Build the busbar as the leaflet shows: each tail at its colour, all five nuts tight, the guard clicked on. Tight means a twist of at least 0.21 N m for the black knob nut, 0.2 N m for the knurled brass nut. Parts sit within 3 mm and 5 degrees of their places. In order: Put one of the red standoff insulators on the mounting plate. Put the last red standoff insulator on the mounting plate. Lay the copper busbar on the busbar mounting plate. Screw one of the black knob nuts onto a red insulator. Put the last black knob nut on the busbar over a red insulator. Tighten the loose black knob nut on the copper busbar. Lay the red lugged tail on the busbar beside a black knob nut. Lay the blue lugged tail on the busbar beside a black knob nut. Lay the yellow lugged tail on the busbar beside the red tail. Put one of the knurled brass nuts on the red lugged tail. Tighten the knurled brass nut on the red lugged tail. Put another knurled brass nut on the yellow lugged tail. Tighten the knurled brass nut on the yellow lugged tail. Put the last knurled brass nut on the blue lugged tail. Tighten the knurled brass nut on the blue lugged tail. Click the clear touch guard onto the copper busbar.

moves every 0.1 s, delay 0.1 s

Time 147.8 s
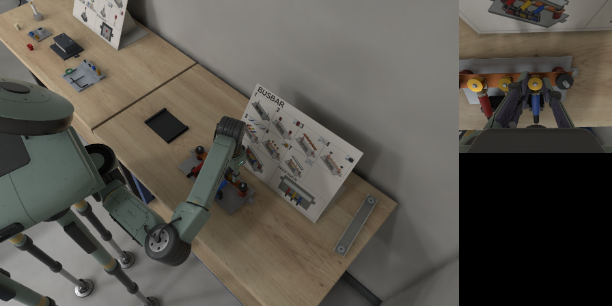C555 R504755405500600500563499423025e462716328

R500500500501535500500
R500500500500527500500
R500500501500518500500
R500500501500511500500
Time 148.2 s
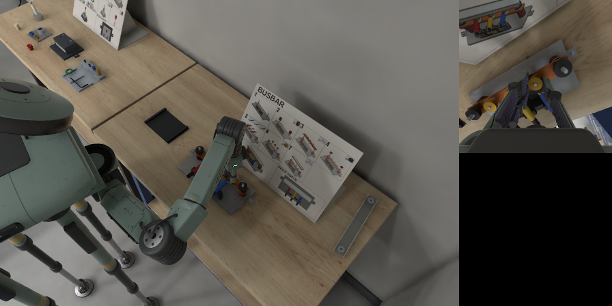C555 R504755405500600500521500402025e460712328

R499500501500507500500
hold
hold
R500499501501501500512
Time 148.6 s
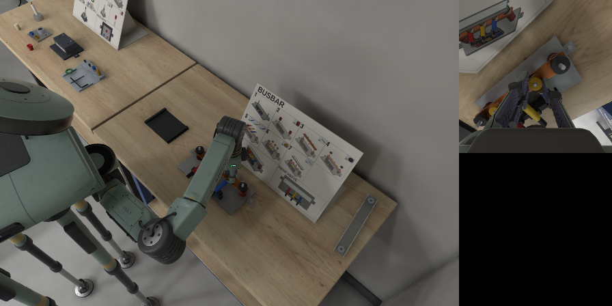C555 R504755405500600499511499401025e459710328

hold
hold
hold
R500499499
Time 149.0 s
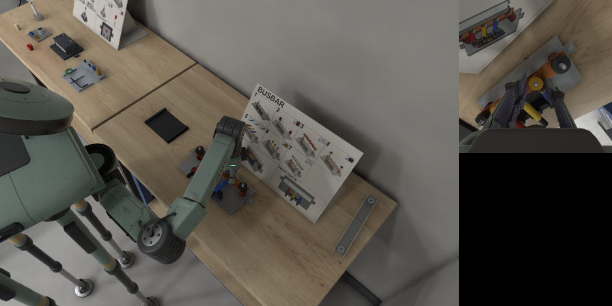C555 R504755405500600500510500401037e459710328

R500489499
R500479500
R500477501
R500482501
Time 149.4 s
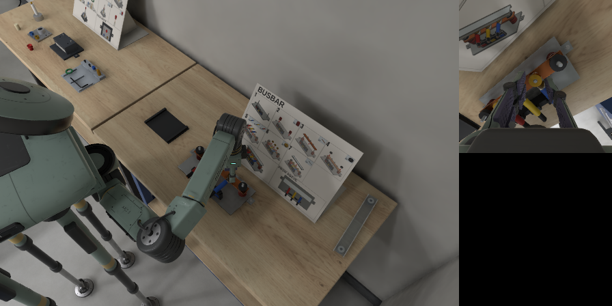C555 R504750405500600500510500400037e459708329

R500491500
hold
hold
hold
B500498500
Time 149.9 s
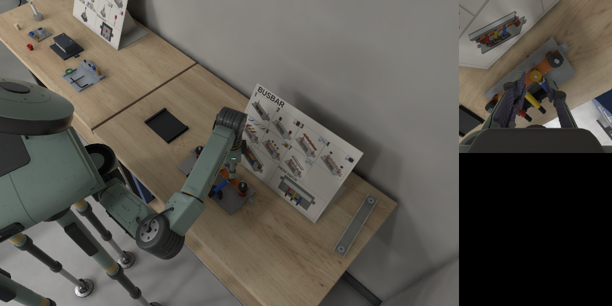C555 R504746405500600500510500400037e459706330

B500493500
R500500499 B501488500
B501484500
B501480500
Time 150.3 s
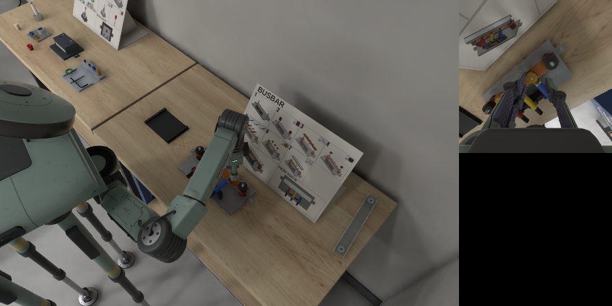C555 R506746402500600500510500400037e460706328

B501476500
B502472500
B502468500
B502465500
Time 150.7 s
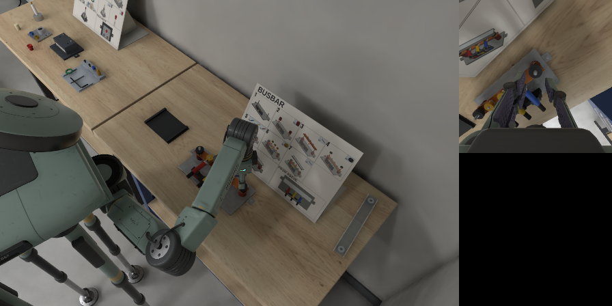C555 R514746392500600500510500400037e468706317

B502462499
B502460499
B502459500
B502458500
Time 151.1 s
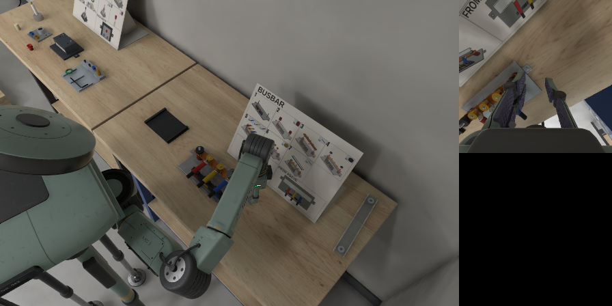C555 R523746380500600500510500400037e476706306

B503457500
B503456500
B502456500
B502458500
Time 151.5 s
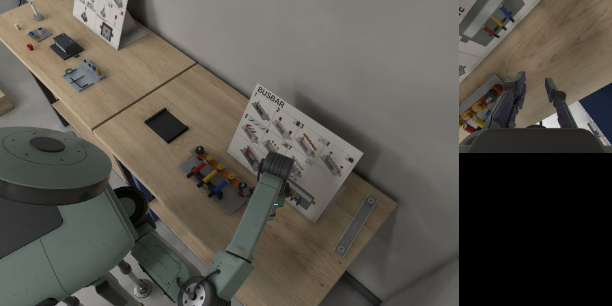C555 R535746365500600500510500400037e487706292

B502459500
B503460500
B502462500
B502466500
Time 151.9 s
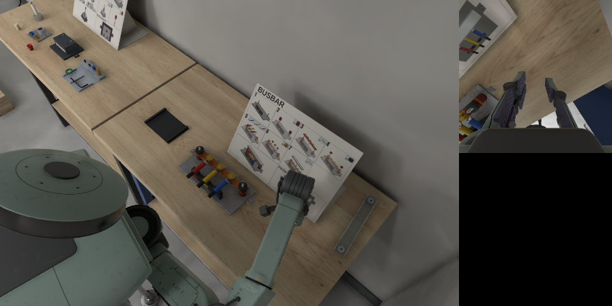C555 R545746351500600500510500400037e498706277

B502469500
B502472500
B501476500
B501480500
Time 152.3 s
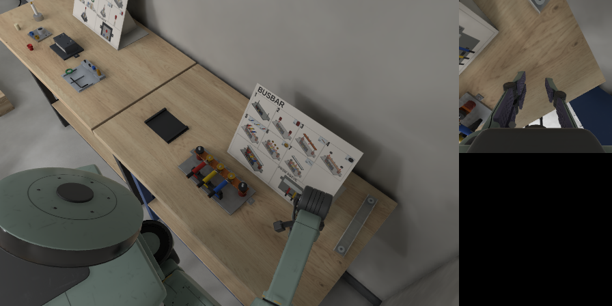C555 R553746340500600500510500400037e507706266

B501485500
B501489499
B500493500
hold
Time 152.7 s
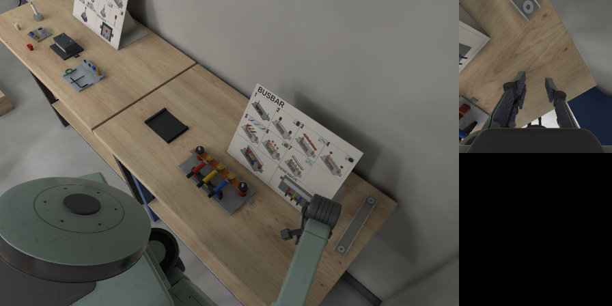C555 R557746335500600500510500400037e511706260

hold
hold
hold
R512500507500514500516
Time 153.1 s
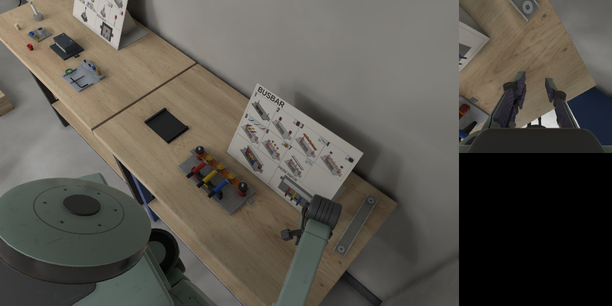C555 R557746335500600500510500400037e511706260

R525500516500530500500
R537500524500542500500
R543500527500550500500
R546500529500554500500e528497541
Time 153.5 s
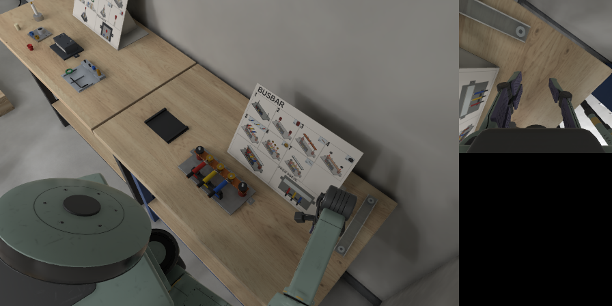C555 R569746342500600500463500407053e516702268

R546500529500555499500e528501543
R545501529500554499500
R546500529500554499500
R545500529500554499500
